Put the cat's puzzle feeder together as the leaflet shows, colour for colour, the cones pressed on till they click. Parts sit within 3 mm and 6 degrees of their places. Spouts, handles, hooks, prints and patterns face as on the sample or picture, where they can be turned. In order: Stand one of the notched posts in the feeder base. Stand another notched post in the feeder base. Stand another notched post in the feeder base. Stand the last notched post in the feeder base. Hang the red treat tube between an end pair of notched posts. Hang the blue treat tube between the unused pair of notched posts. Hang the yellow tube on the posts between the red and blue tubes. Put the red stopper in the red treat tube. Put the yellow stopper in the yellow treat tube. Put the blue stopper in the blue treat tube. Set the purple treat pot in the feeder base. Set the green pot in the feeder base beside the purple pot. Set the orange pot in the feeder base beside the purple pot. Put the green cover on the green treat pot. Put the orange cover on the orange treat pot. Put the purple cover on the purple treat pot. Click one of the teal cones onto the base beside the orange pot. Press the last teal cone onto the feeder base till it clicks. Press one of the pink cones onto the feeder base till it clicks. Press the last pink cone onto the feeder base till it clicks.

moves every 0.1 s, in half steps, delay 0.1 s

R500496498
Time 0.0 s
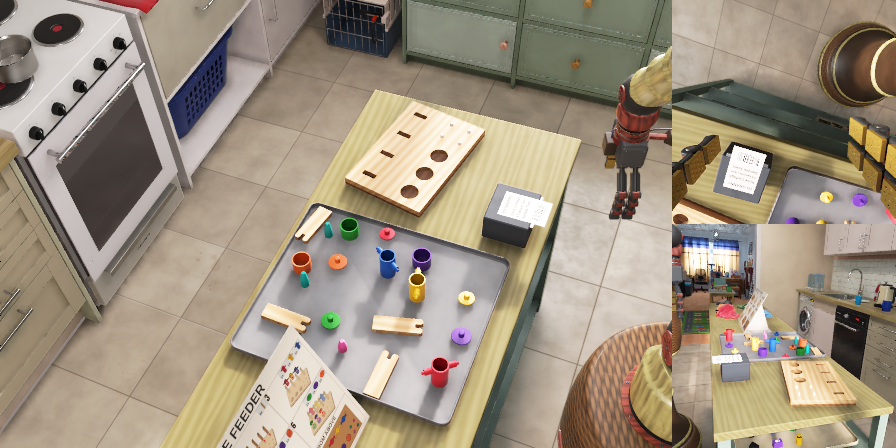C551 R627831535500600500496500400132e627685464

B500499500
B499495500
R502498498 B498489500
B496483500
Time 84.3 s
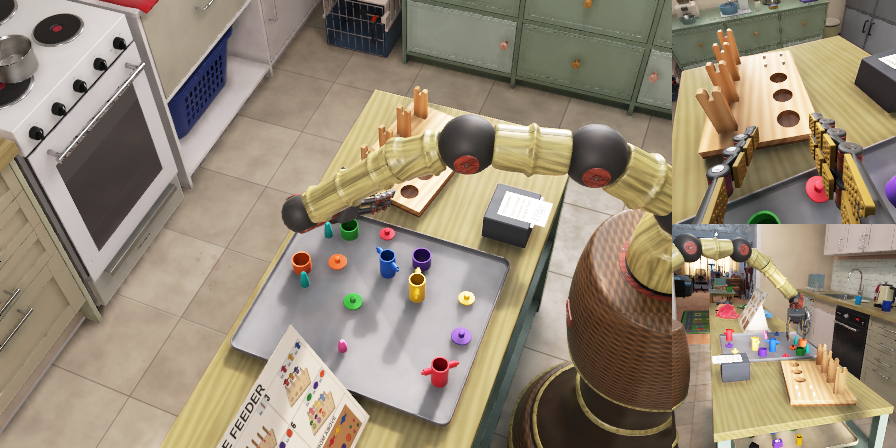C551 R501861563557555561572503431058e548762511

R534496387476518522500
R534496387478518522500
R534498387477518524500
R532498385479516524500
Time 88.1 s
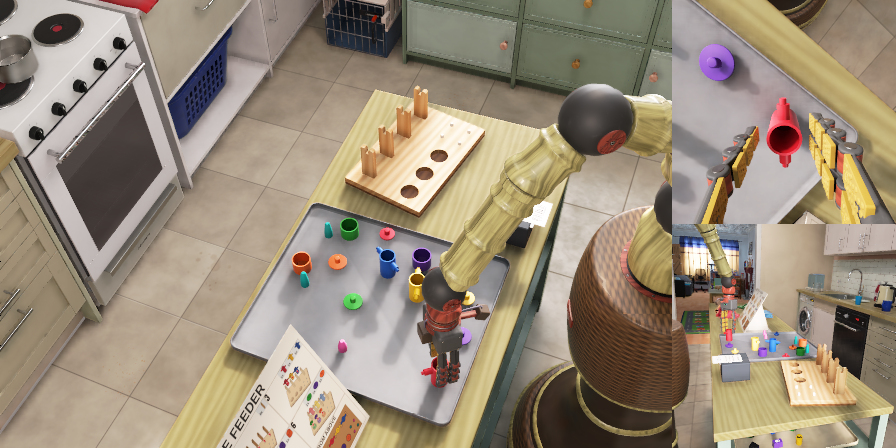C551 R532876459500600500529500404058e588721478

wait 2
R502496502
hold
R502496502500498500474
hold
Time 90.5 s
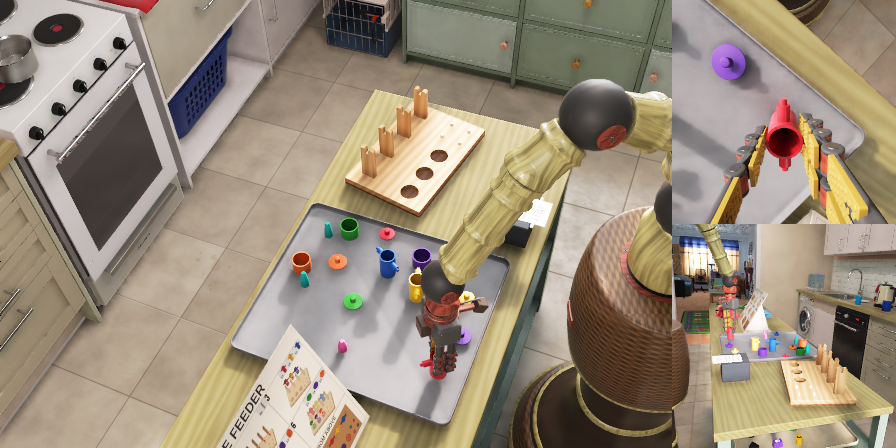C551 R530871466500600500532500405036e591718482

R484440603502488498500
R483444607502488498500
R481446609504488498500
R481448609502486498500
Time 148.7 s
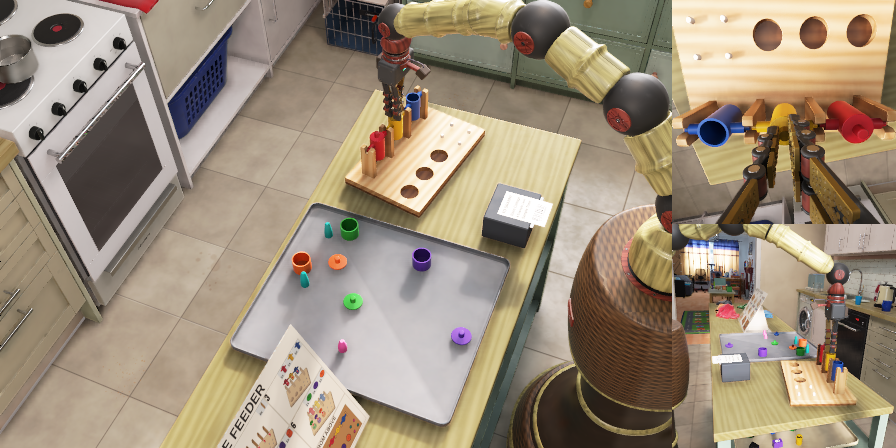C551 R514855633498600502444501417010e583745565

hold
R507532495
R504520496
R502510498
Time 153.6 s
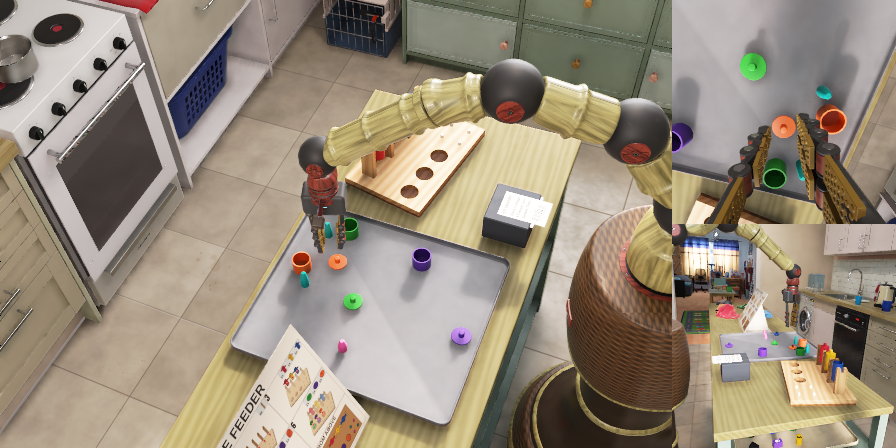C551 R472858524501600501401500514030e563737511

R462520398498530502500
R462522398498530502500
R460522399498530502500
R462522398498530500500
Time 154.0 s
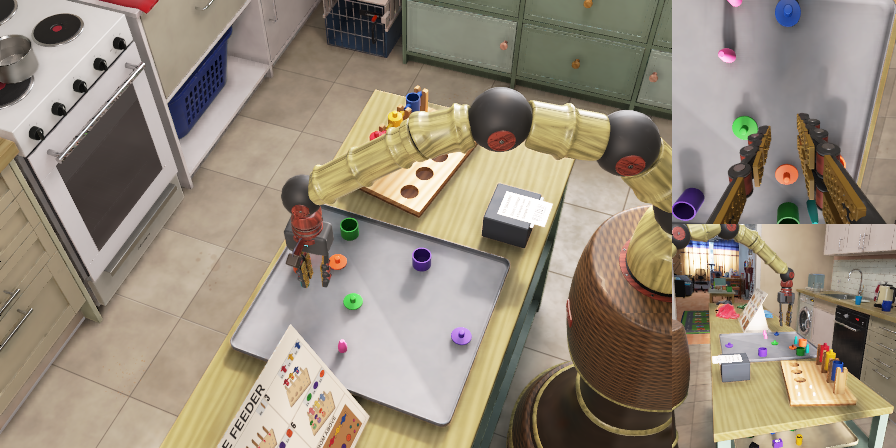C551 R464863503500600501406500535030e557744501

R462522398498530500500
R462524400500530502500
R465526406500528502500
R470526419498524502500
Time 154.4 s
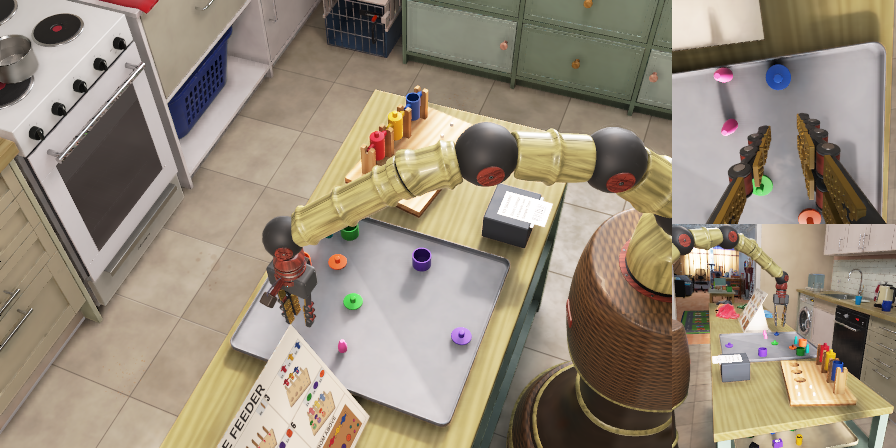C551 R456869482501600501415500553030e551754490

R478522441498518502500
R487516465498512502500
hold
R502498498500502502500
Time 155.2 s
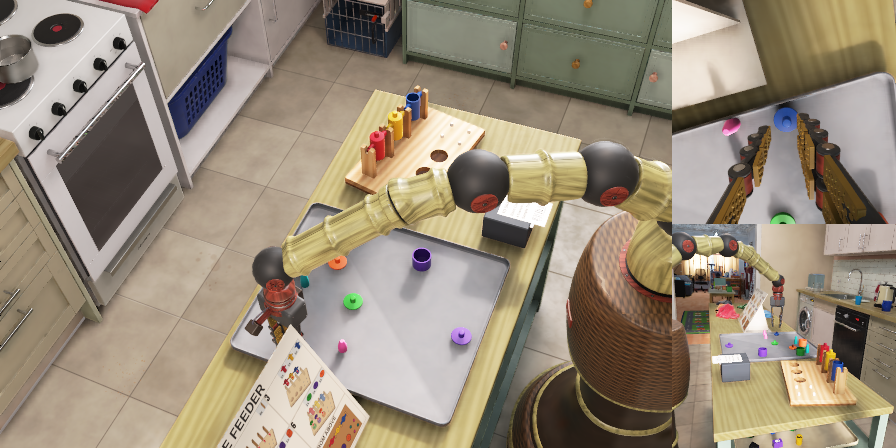C551 R452874473500600501421500561030e548761485

R501542506498500500500
R500538504
R504532502
R504522500
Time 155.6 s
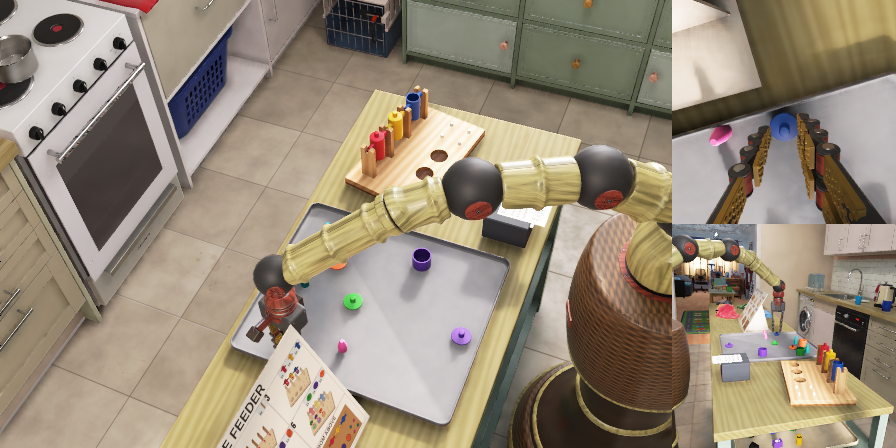C551 R452882474500600500421501561030e546767486

R504510500
hold
hold
hold
hold
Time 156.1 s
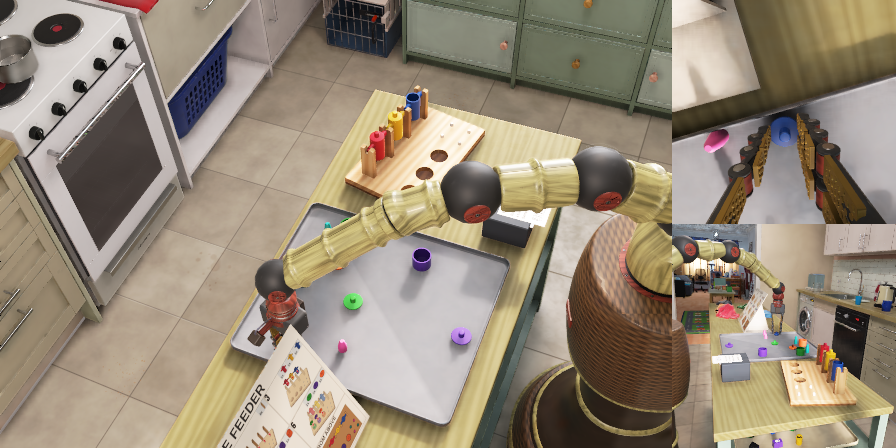C551 R452884474500600500421500561030e546768486

hold
R504496504
R503494506
hold
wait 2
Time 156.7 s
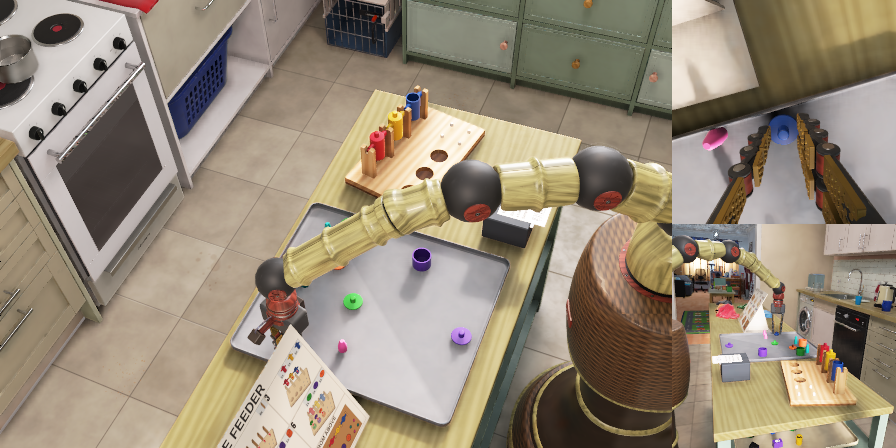C551 R452884474500600500421500561030e546767486

R504496500500500500470
hold
hold
hold
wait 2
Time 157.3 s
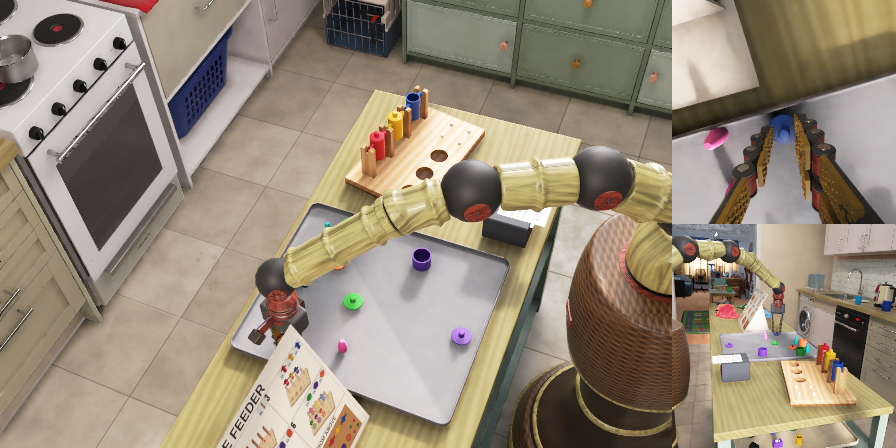C551 R452884474500600500421500561017e546767486

hold
hold
hold
hold
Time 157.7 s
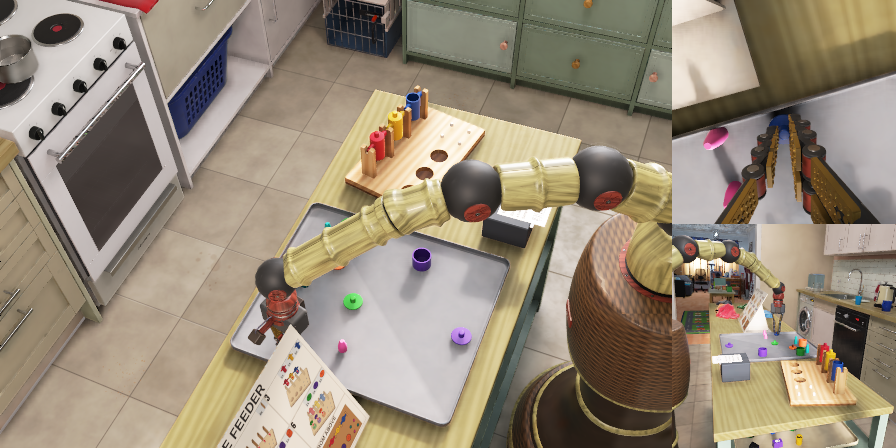C551 R452884474500600500421500561011e546767486

hold
hold
hold
hold
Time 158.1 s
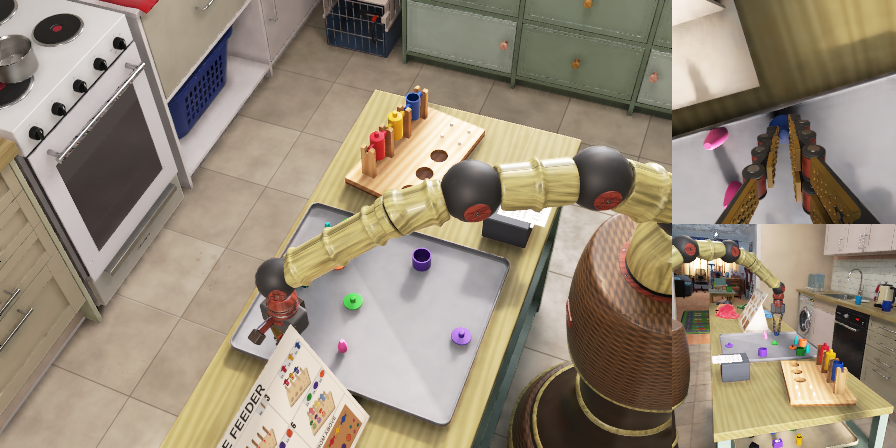C551 R452884474500600500421500561011e546767486

R507476513500498500500
R513456529500496500500
R524440557500486502500
R538442578500478500500
R543446595500474500500
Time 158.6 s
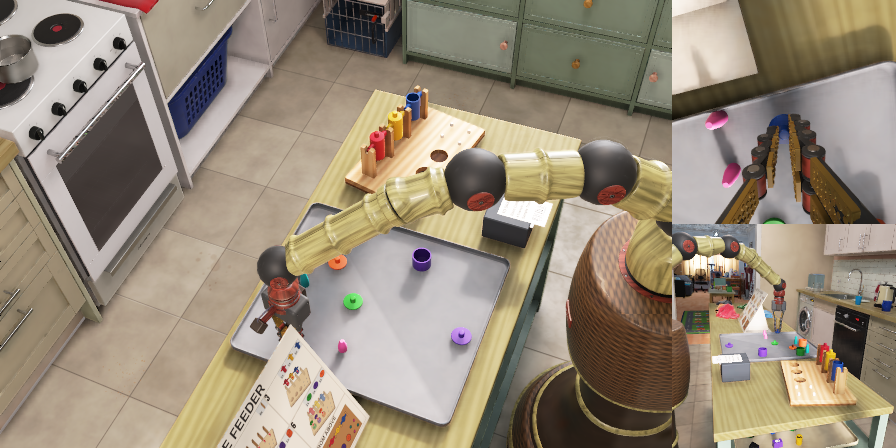C551 R455876482499600500417500556011e550756491

R544450601500472498500
R546458603500472498500
R546460603500472498500
R546462605502472498500
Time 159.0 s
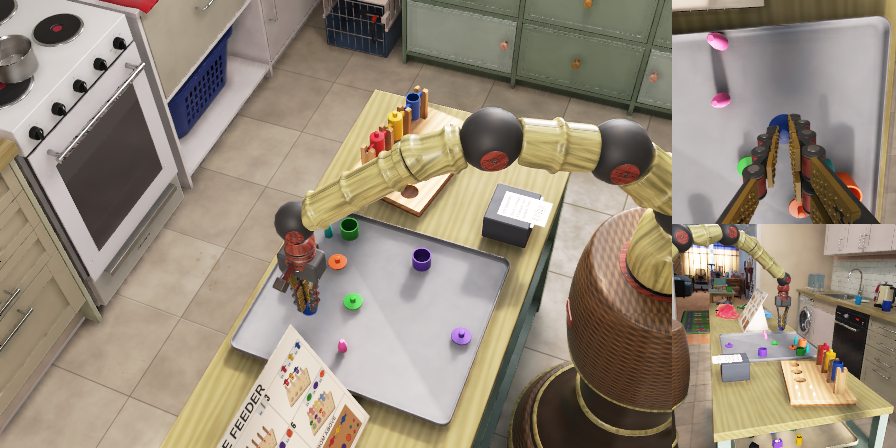C551 R464867502500600499408500539011e557745502

R546462605502472500500
R548466605502472500500
R547468607500472498500
R547470607500472498500
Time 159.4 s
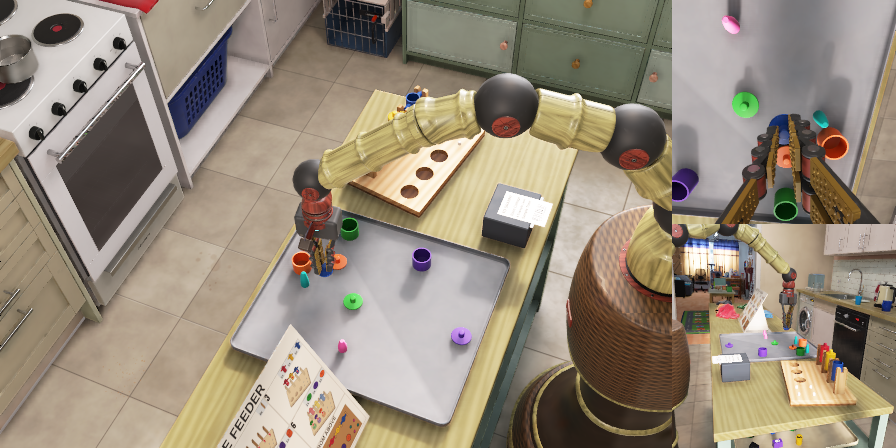C551 R473861523499600500402499520011e564737512

R547470607500472498500
R548472605502472500500
R546472605502472500500
R548474605502472500500
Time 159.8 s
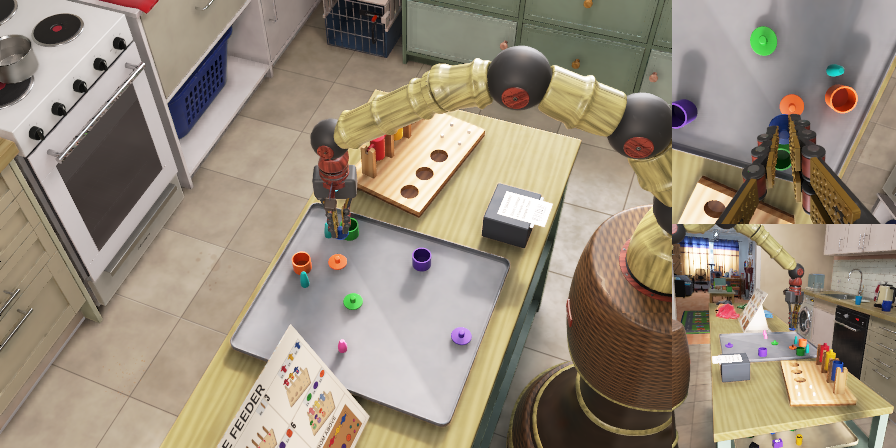C551 R482855545500600499400500500011e570732522

R548476605502472498500
R548476605502472498500
R548476605502472500500
R548476605500472500500
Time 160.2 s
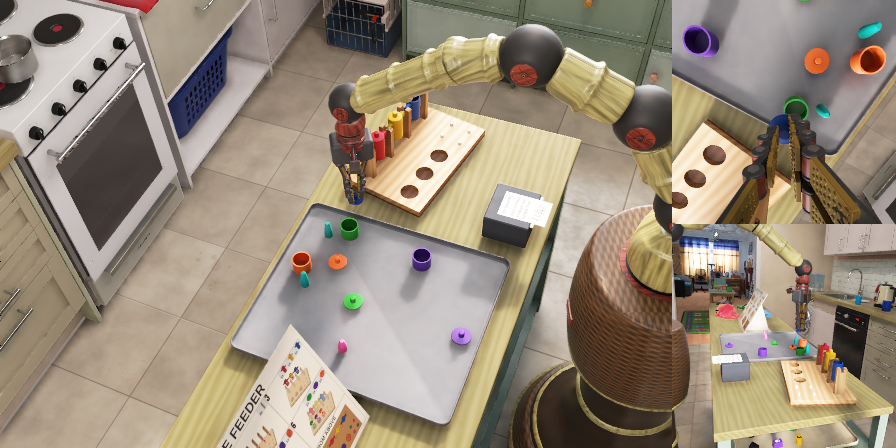C551 R491851567500600500402500480011e576730532

R548478603500472500500
R548480603502472500500
R548480603502472500500
R548480603502472498500
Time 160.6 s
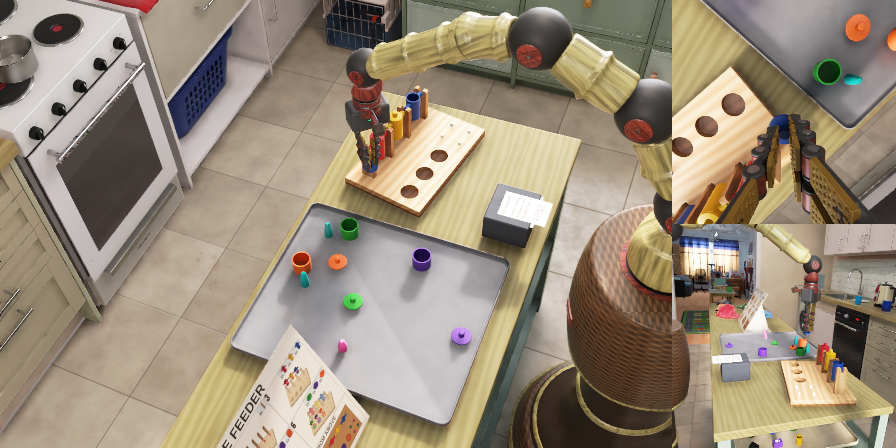C551 R500847589499600499408499461011e581730542

R548484603502472498500
R548484605502472500500
R550486606502472500500
R550486606502472500500
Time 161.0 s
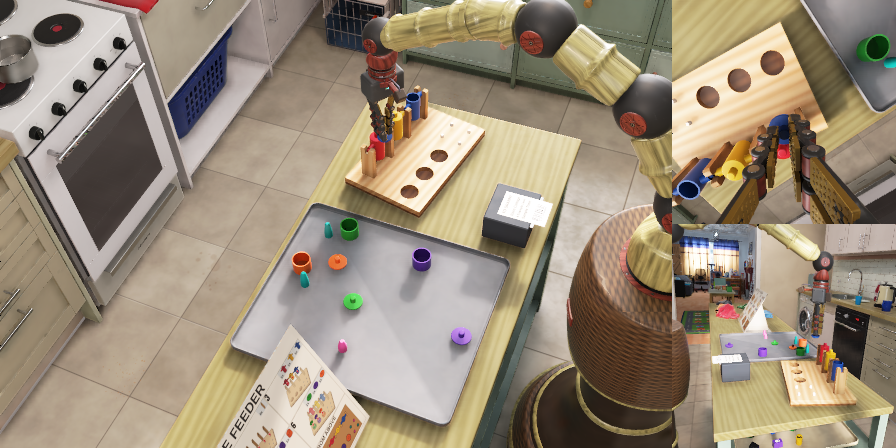C551 R509844611500600499417499444011e585732553

R548490603502472500500
R548492603502474500500
R548498603502474500500
R546504601502474500500
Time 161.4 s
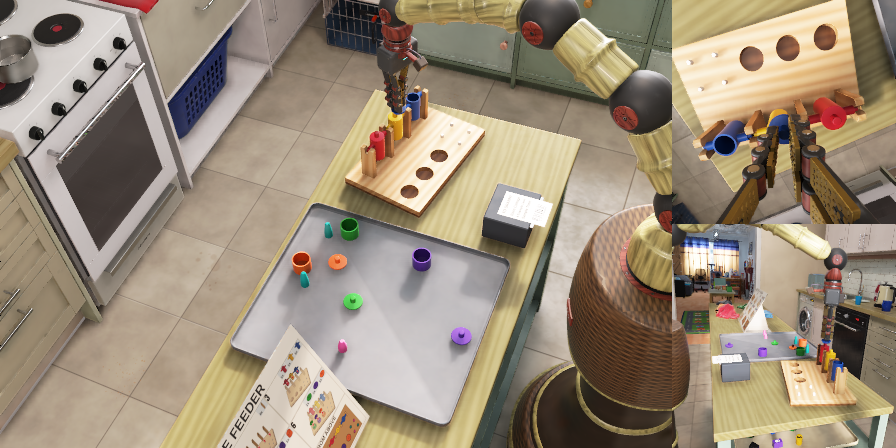C551 R518843633500600500430500429011e588739564

R543512591502474500500
R534518566502480500500
R522522538502486500500
R509512515
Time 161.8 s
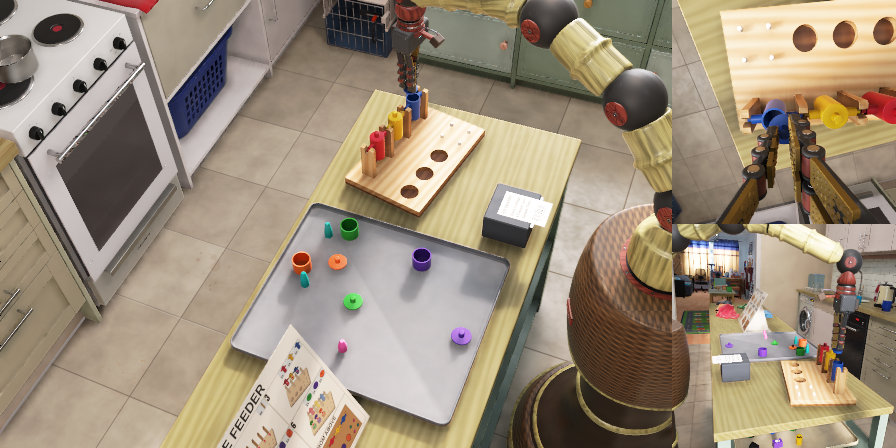C551 R525847650500600499442499418011e590747573

R502502500
hold
hold
hold
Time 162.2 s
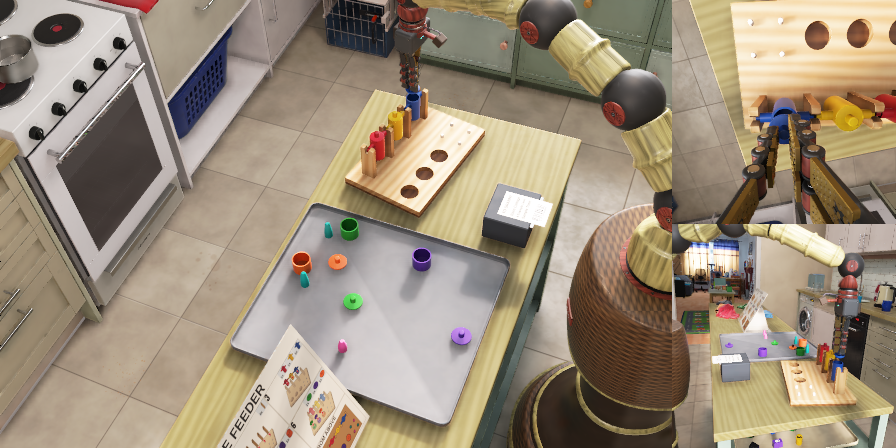C551 R526848651500600500444500417011e590747573

hold
R502496496
R503496494
hold
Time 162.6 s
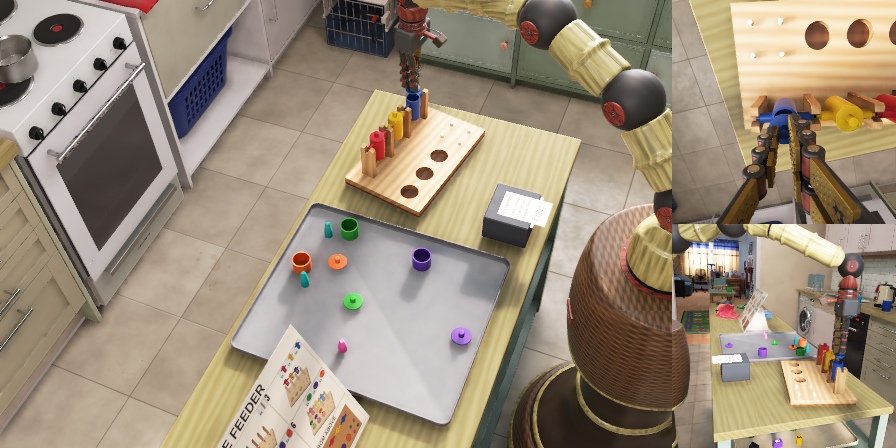C551 R526848651500600500444500417011e590747573

hold
hold
R502508498
R502520498
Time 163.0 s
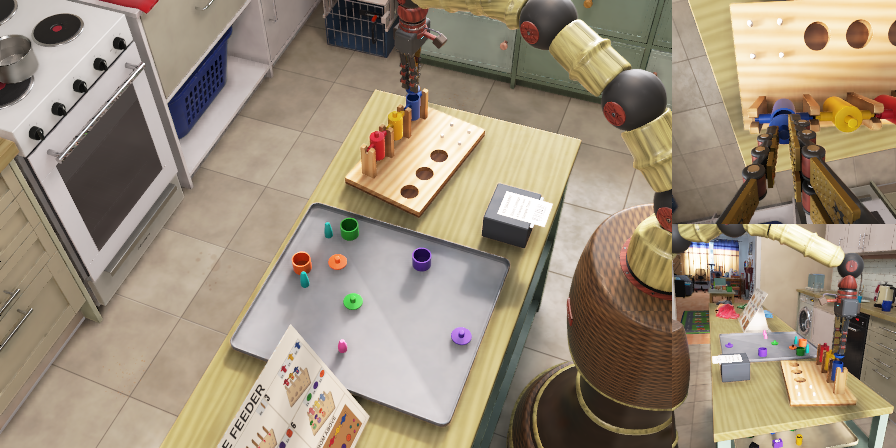C551 R526849651500600500444500417011e589747573

R502524498
R502516498
R502510498
R502508496
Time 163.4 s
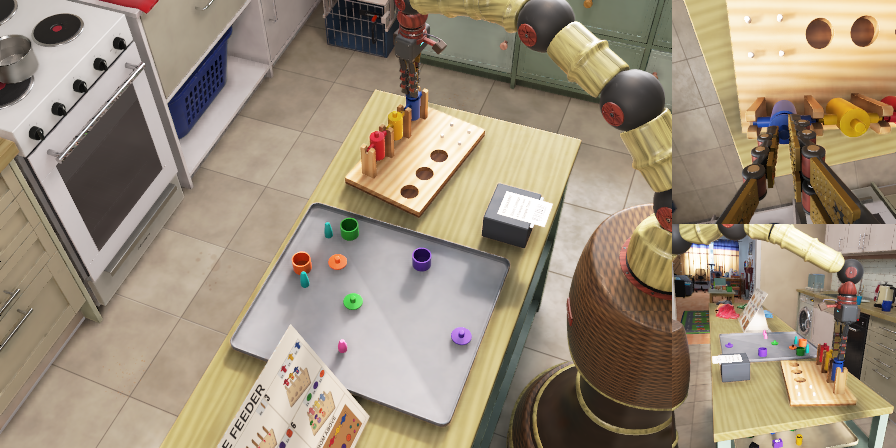C551 R526854651500600500444500417011e589749574

R502510496
R505516494
R507522495
R507524493
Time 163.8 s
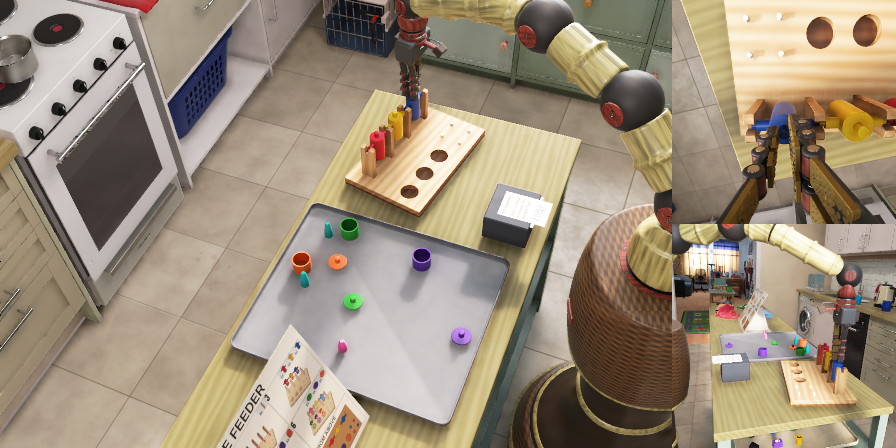C551 R526855651500600501444500417011e589750574

R507532493
R507540491
hold
hold
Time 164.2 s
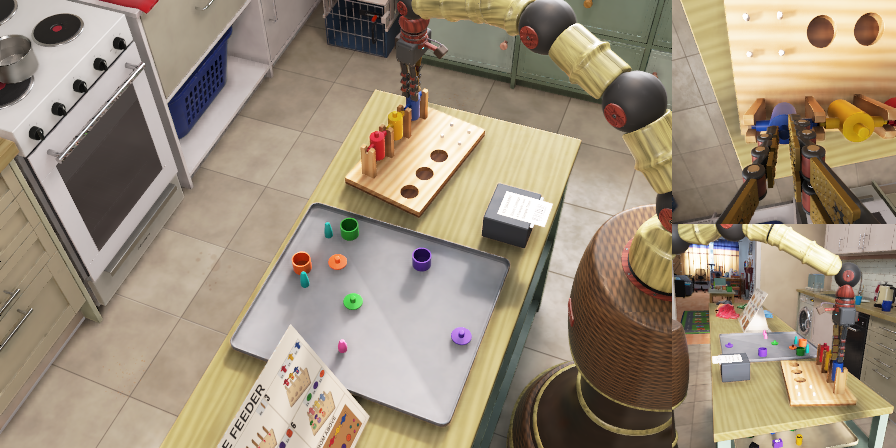C551 R526856651499600502444500417011e589751574

R505530492
R504518496
R502508498
R502500498
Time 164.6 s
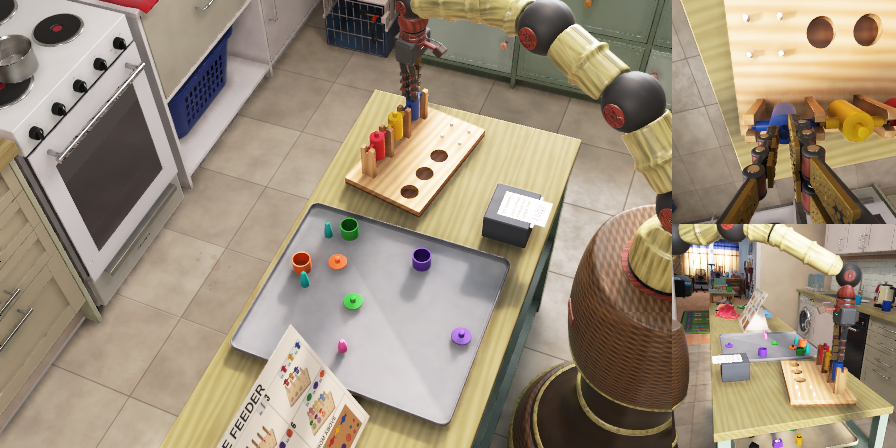C551 R526855651500600500444500417011e588751575

R502498496
hold
hold
R503498494
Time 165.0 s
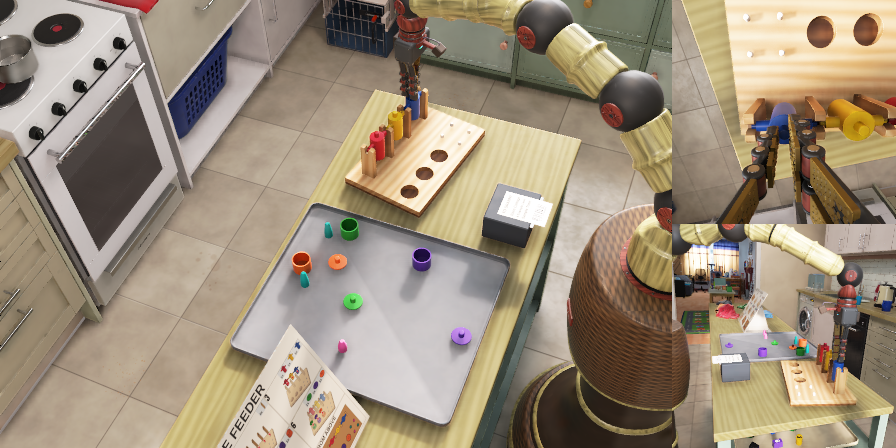C551 R526855651500600500444500417011e588751574

hold
R501496494
R501496494
R501496494
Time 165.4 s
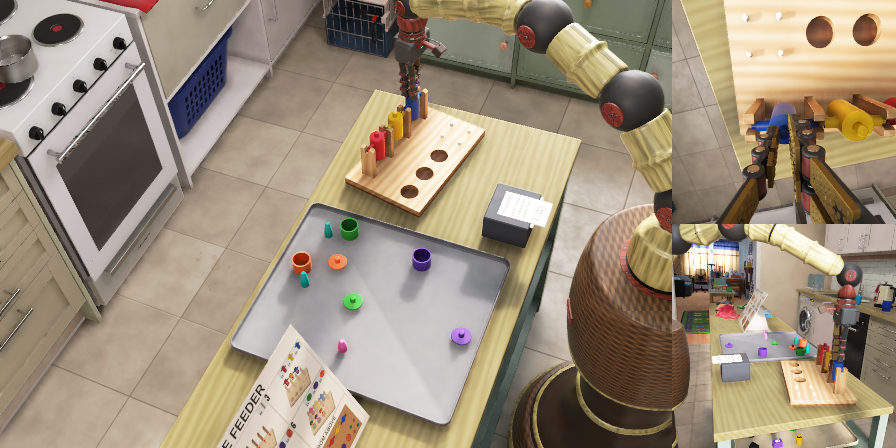C551 R525855651500600500444500417011e588750574

hold
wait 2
R502496498500498500540
R502496498500500500540
R502496496500500502540
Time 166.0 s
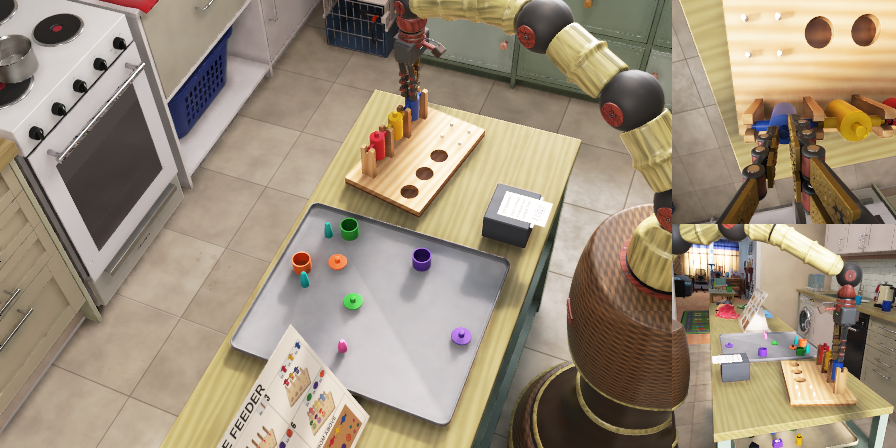C551 R525855651500600500444500417011e588750574

R502496496500500502540
R502496498500500500540
R502496498500500500540
R502496498500500500534
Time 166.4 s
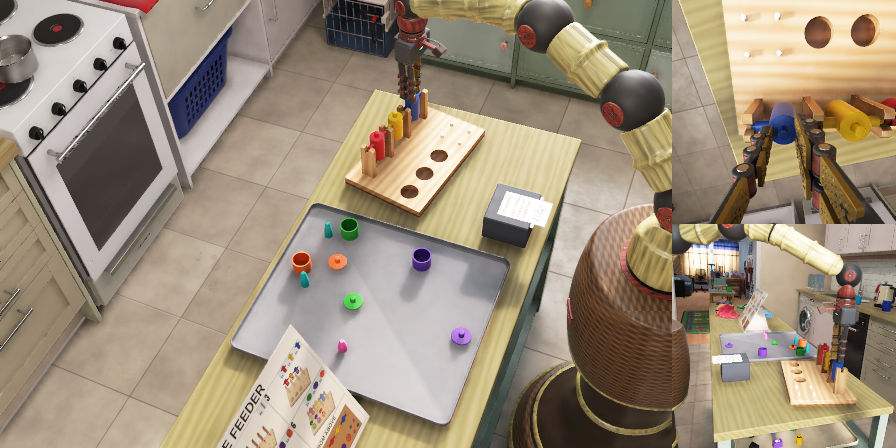C551 R525855650500600500444500417034e588750574

hold
hold
R502496496
hold
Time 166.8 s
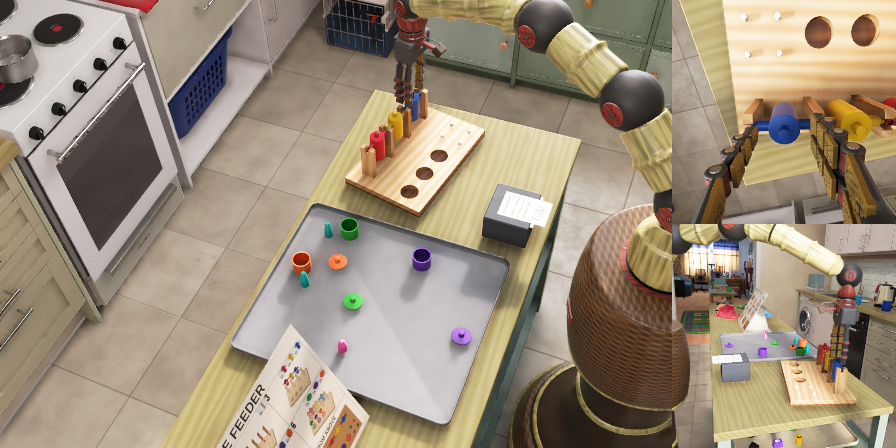C551 R525855651500600500444500417063e589750574

hold
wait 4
R501486490
R502466478
R501454450
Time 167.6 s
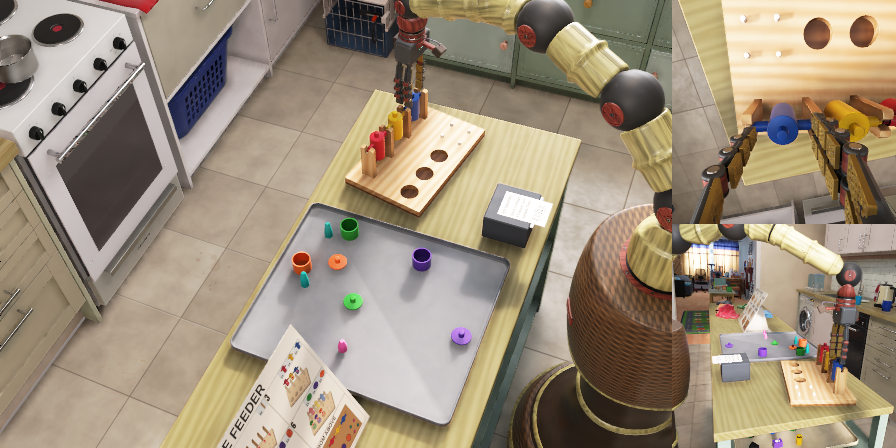C551 R525853649500600500444500417064e589748573

R502458416
R501474390500498500500
R500488379
R502500380
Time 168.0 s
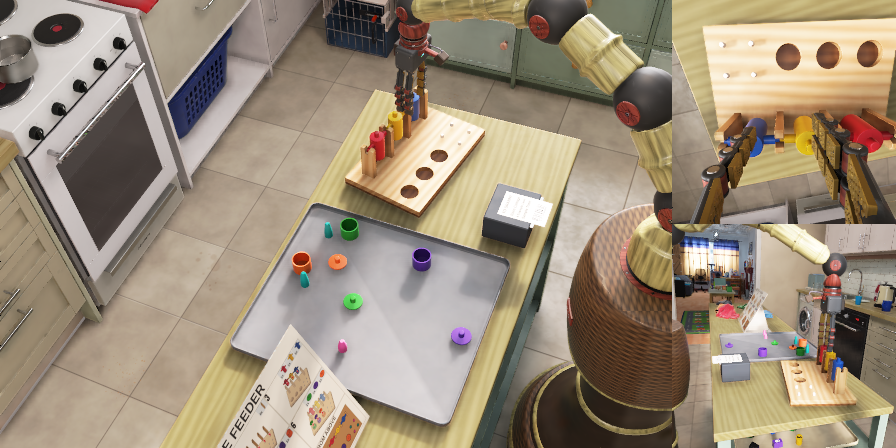C551 R525848629499600501445500417064e591733560

R502506380
R500510379
R500512379498498500500
R502516380
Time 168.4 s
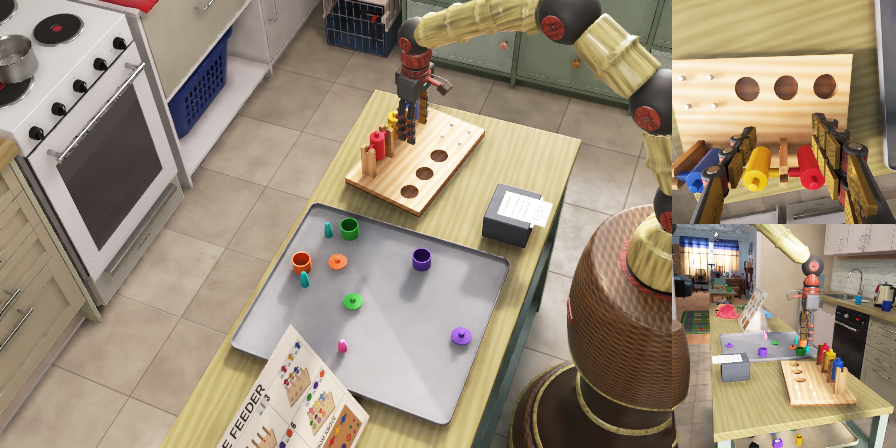C551 R526851605499600501445500417064e593724547

R502518380
R502520380
R502522382498498500500
R502524382
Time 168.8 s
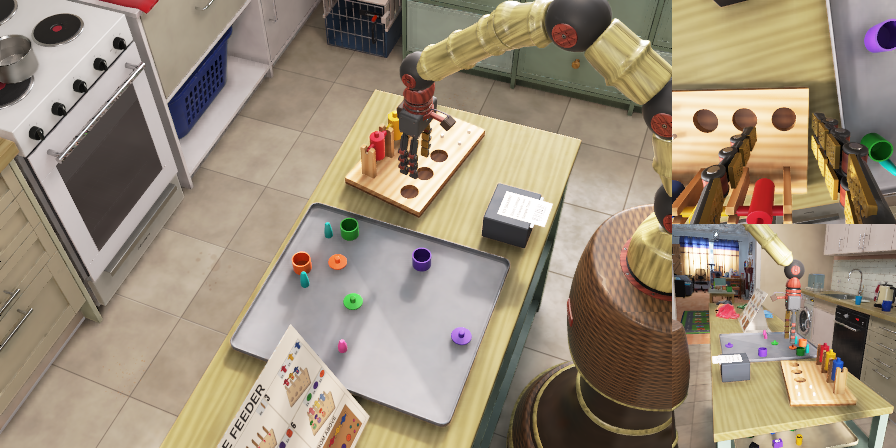C551 R526856581500600501446500416064e593719536

R500524381
R500526381
R502530384498498500500
R503534386
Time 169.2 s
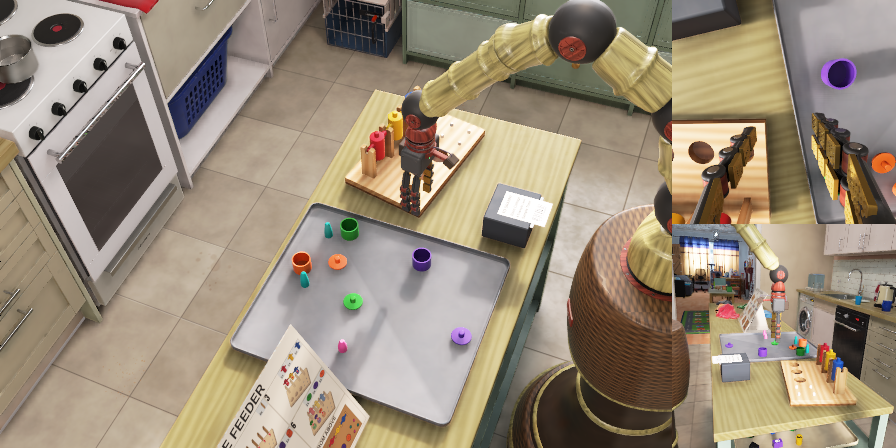C551 R526862557500600501446500416064e592718525

R501534392
R501532408
R500528436
R504520464
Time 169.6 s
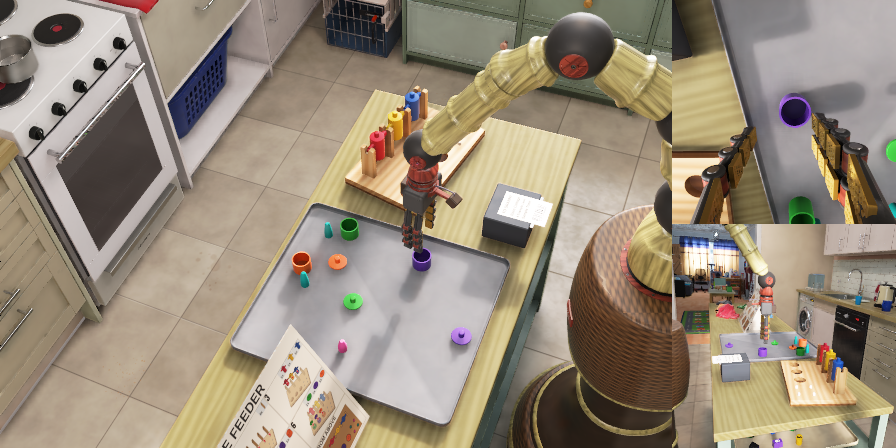C551 R526869538500600501447501415064e589719518

R501508486
hold
hold
hold
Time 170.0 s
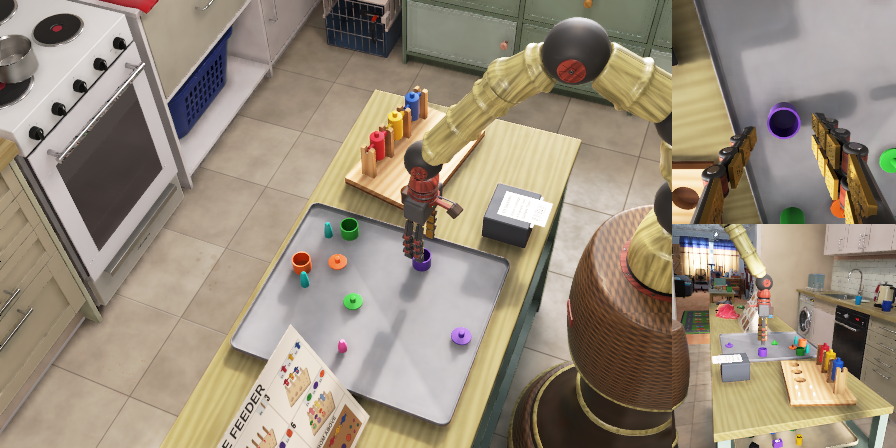C551 R526870536500600500447500415064e589719517

hold
R502498500
R502498502
hold
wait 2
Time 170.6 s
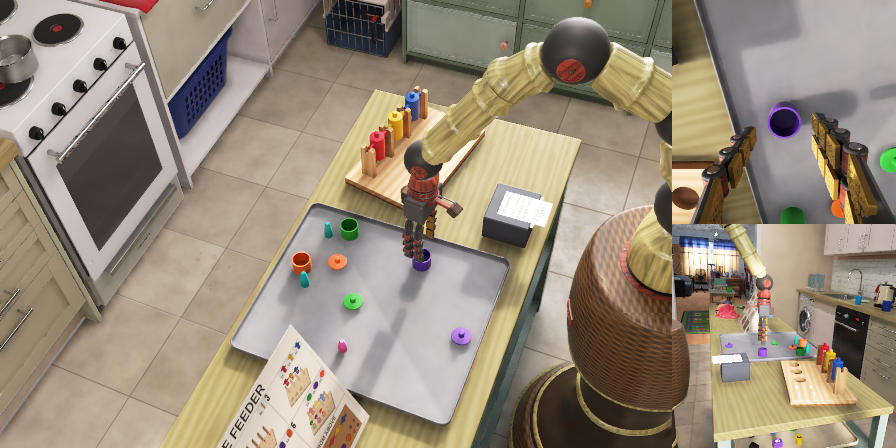C551 R526871537500600500447500415064e589719518

R502514498
R502530498
R502542498
R500540500502498500500
R504534500
